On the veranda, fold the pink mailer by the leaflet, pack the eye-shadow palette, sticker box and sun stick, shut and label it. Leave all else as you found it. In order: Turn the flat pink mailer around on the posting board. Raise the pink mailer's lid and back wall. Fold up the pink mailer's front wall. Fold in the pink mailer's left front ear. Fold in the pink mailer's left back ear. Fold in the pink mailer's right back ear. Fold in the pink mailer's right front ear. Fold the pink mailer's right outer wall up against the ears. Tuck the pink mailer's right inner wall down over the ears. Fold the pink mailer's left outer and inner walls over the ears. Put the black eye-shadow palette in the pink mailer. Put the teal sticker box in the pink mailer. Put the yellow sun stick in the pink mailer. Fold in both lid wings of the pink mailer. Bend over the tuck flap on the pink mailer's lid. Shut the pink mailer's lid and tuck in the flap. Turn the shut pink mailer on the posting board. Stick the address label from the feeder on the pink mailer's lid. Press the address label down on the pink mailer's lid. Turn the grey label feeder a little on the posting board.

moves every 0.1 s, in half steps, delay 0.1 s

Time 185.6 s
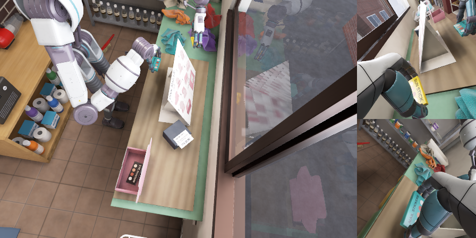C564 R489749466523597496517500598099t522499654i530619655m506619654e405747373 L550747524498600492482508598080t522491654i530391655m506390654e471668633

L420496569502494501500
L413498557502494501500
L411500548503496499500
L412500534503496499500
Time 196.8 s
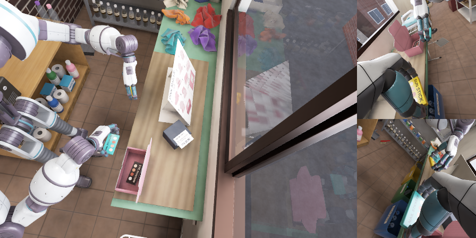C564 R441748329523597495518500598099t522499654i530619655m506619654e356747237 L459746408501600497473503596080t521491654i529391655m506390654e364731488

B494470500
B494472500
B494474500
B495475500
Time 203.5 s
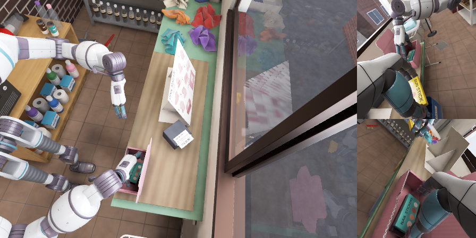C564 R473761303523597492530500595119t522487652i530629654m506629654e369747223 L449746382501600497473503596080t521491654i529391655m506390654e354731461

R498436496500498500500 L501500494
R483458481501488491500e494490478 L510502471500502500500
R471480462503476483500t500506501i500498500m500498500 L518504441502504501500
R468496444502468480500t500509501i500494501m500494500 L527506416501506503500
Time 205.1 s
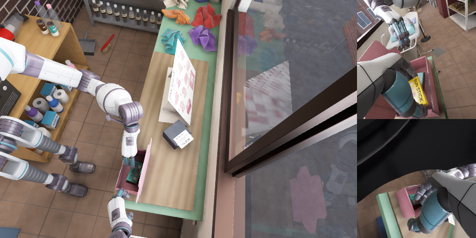C564 R473741258522596520451493587052t522522653i530596655m506594654e378722194 L468751318495600499486500599080t521491654i529391655m506390654e399744415

Rt500505500i500496500m500498500 L520502440500502500500
Rt500502500m500499500 L508502467
Rt500503500m500499500 L502498489
Rt499499500
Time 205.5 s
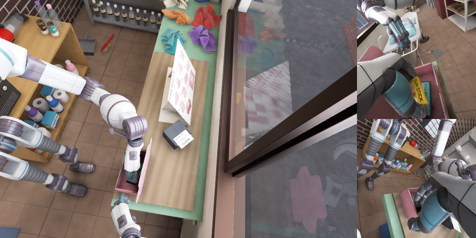C564 R475741255514597522444489582047t522524653i530592655m506592654e384716193 L472752305494600500488499599080t521491654i529391655m506390654e406744404

hold
Rt500499500
Rm500501500
R501500498
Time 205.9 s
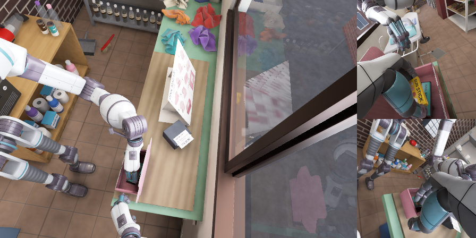C564 R475741255514597522444490582048t521524653i530592655m506592654e384716193 L472752305495600500488500599080t521491654i529391655m506390654e406744405

R501502498
hold
hold
hold
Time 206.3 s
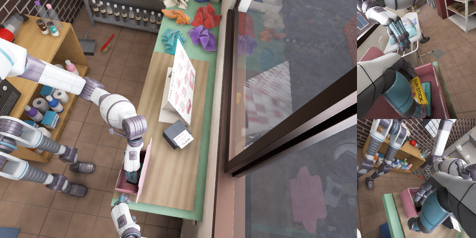C564 R475741255514597522444490582048t521524653i530592655m506593654e384716193 L472752305495600500488500599080t521491654i529391655m506390654e406744405

L501518498
L503536499
L501550498
L501550498
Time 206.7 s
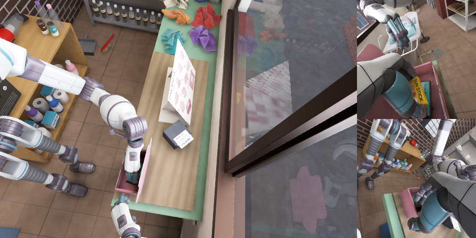C564 R475741255514597522444490582048t521524653i530592655m506593654e384716193 L472757305494600500488500599080t521491654i529391655m506390654e404745405

L500546500
L500536500
L500526500
L500520500t502488500i499508500
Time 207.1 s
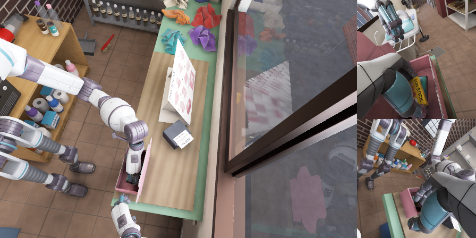C564 R475741255514597522444490582048t521524653i530592655m506593654e384716193 L472766305495600500488500599080t521491654i529391655m506390654e401747405

Lt502490500i499507500m500503500
L500504500t501493500i500505500m500502500
L499504502500498500500t499498500i500502500m500501500
R500500500 Lt499500500i501500500m500499500
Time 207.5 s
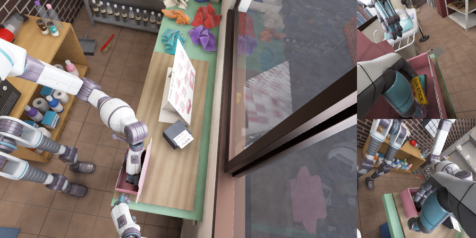C564 R475741255514597522444490582048t521524653i530592655m506593654e384716193 L473767305495600499488500599081t523492654i529391655m506390654e400747406

Lt499500500i500499500
Lt499500500m500499500
Lt500501500i500499500m500498500
Lt500502500i500497500m500496500
Lt500502500m500496501
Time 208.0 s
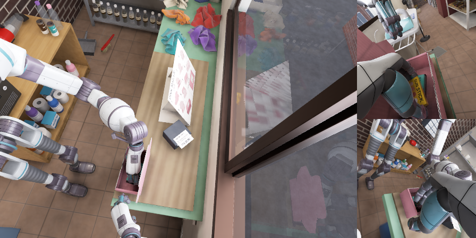C564 R475741255514597522444490582048t521524653i530592655m506593654e384716193 L472767305495600499487501599085t522494653i529388655m506389653e400747406

Li500499500m500496501
Li500501500m500496501
Lt500501500i500501500m500496501
Lt500504500i500498500m500495501
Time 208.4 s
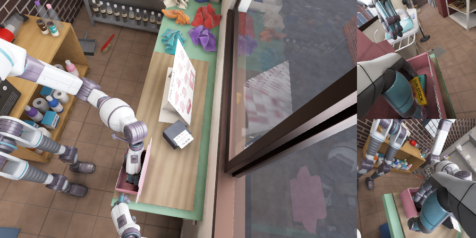C564 R475741255514597522444490582048t521524653i530592655m506593654e384716193 L472767305495600499487501599089t521496654i529388655m506385654e400747406

Lt500504500i500497500m500495501
hold
Lt500503500i501497500m500496500
Lt500504500i501496500m500495500
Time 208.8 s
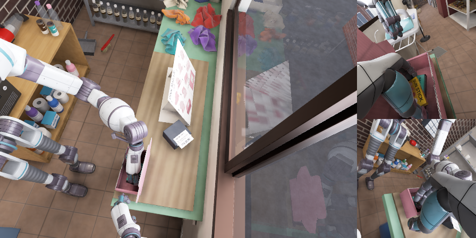C564 R475741255514597522444490582048t521524653i530592655m506593654e384716193 L472767305495600498487501599097t521500654i529384655m506381655e400747406

hold
hold
Lm500499500
Lm500501501
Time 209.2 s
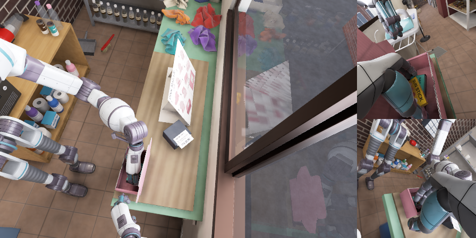C564 R475741255514597522444490582048t521524653i530592655m506593654e384716193 L472767305495600498487501599103t521503653i530381655m506377654e400747406

Lm500501501
Lm500502501
Lm500502500
Lm500503500
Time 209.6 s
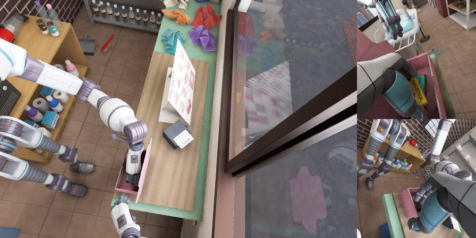C564 R475741255514597522444490582048t521524653i530592655m506593654e384716193 L472767305495600498487501599103t521503653i530381655m506378655e400747406

R504502509498500499500 L500494500t500498500m500500499
R510506529496502500500 L500472500t500501500i500499500m500501500
R518510548 L502450501m500501500
R522512553501498505500 L502440501
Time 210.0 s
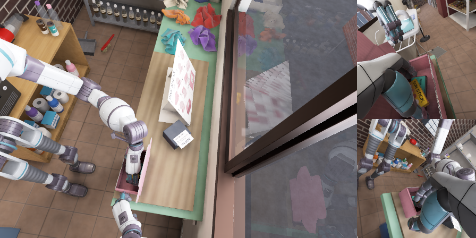C564 R477742260514597520445491583048t521524653i530592655m506593654e387717196 L472762305495600499487500599103t521504653i530380655m506379654e402746406

R519510542505496508500 L499442502
R511506521 L500444500e521488492
L500450504500504496500t500498500i500501500m500503500e515490498
R499500497500500500500 L494470515502510485500t500495500i500505500m500506500
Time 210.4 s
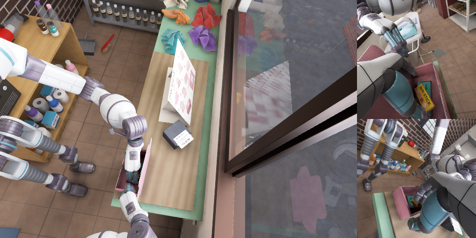C564 R480743265511597522444488582048t521524653i530592655m506593654e391718201 L473750305496600499488501599103t521504653i530381655m506381655e406744405

L492488530504516474500t500492500i500508500m500509500
R499500502 L494494538504520470500t500490500i500510500m500510500
L496494542504522470500t500490500i500510500m500511500
L498494543505524473500t500490500i500510500m500511500
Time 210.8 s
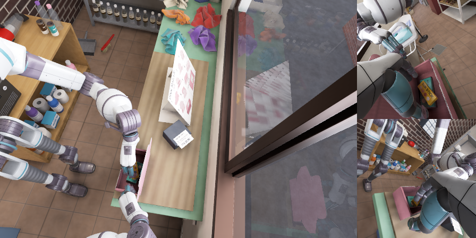C564 R479743265510597522444488582048t521524653i530592655m506593654e391718201 L472748312516599501501499600080t522493654i530392655m506393655e404742414

L501492545506526474500t500490500i500510500m500511500
L506488548507528476500t500491500i500510500m500510500
L511488553507528481500t500491500i500505500m500505500
L516488556507530483500t500493500i500505500m500504500
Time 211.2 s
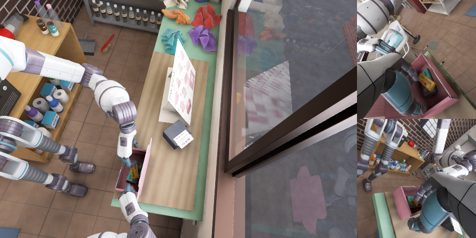C564 R479743265510597522444487582048t521524653i530592655m506593654e391718201 L474746322534594500520493598056t522481654i530404655m506405655e403737426

L519486555507534488500t500498500i500504500e508468542
L524486554506536494500t500501500i500502500m500501500e515466534
L528488551504536500500t500496499i500504499m500502499e524466526
L532490544503536506500t500498500i500501500m500501500
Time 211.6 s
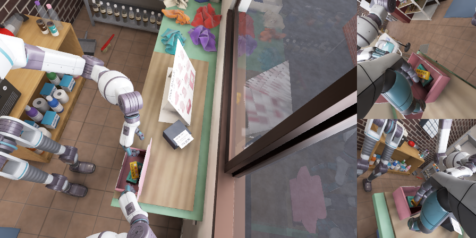C564 R479743265510597522444488582048t521524653i530592655m506593654e391718201 L479743333539592494543487589050t522478653i530408655m506407654e406730434

L534494536500534512500
L535494528497532517500i500499500
L533500519497530521500
L532502509496528523500
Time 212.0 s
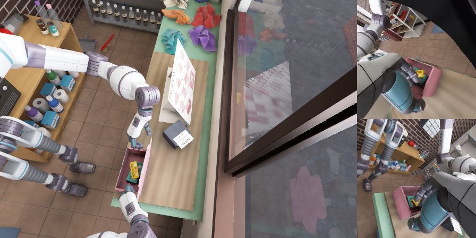C564 R479743265510597522444488582048t521524653i530592655m506593654e391718201 L485742339526595485564495577048t522477654i530408655m506408654e414725432

L531506502495526525500
L527510497492524525500
R500500500 L524510495491520523500e540478468
L514504496495510513500e526482487
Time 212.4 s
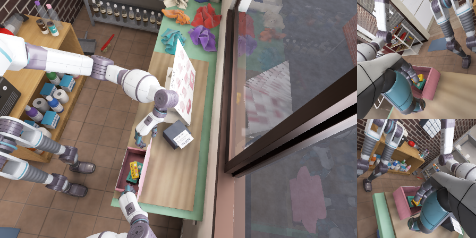C564 R479744265510597522444488582048t521524653i530592655m506593654e391718201 L490744338506597476576511564048t522477654i530408655m506408654e423721424

hold
hold
hold
hold
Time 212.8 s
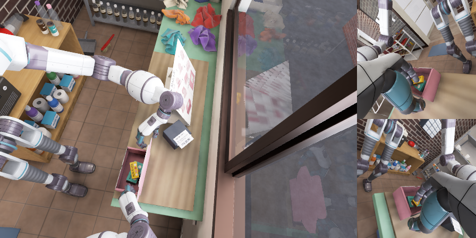C564 R479743265510597522444488582048t521524653i530592655m506593654e391718201 L490743338504597475577513563048t522477654i530408655m506408654e424720424

R504502509499502495500 L501504494501500494500
R507502520500504488500 L503504488500500488500
R504500528 L500500481
R503500527 L496498479
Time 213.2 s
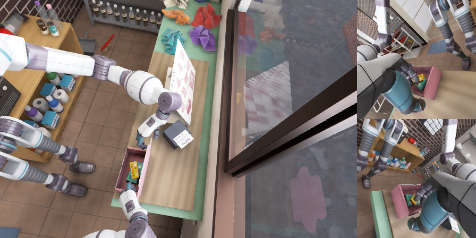C564 R480743269516596521445491583048t521524653i530592655m506593654e390719201 L491744336509597476577509563048t522477654i530408655m506408654e424720424

R503500530 L498500476
R505502526501502498500t500502500i500498500m500499500 L499502478498498499500t500497500i500502500m500502500
R501502517501510498500i500499500m500500501 L499502486496492500500m500501500
R497500505504518498500t500508499i500496499m500498500 L496500495496484500500t500492498i500505499m500502499
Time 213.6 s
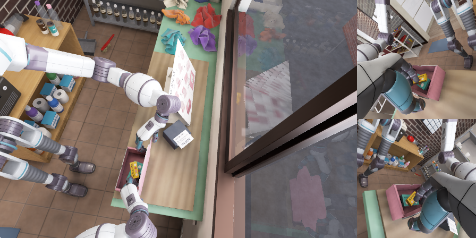C564 R481744274517596521447491584046t522525653i530591655m506592654e391721203 L491744332510596475576509565045t522475654i530409655m506409654e424722422

R494500499506524497500t500503500i500497500m500498500 L495498501494478499500t500498500i500502500m500503500
R491500499506530497500t500502500i500498500 L492498502494474499500t500496499i500502500m500502500
R487502502506534497500t501508498i500495499m500496499 L489500503494470499500t501491498i500505499m500503499
R488500505506538494500t501515497i500491498m500495499 L488502500494466499500t501488498i500507499m500503499
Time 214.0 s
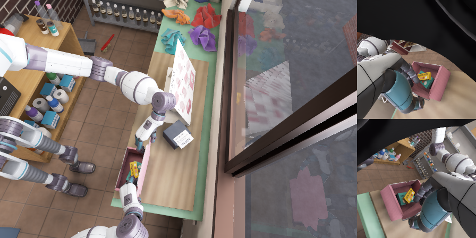C564 R480744274523595521465488593039t521530653i530587654m506590654e382725200 L489744332515595473563512577036t521469652i530413654m506412654e417725427

R487500506506540494500t501513497 L487502499492464498500
R486500508505540496500t501510498i500495499m500494499 L486500496495462497500i500503500m500504500
R485500510504540498500t501505499i500499500 L484500495495462497500t501497500i500501500
R488502512504540498500t501502500i500501501 L486502492497464498500t501499500
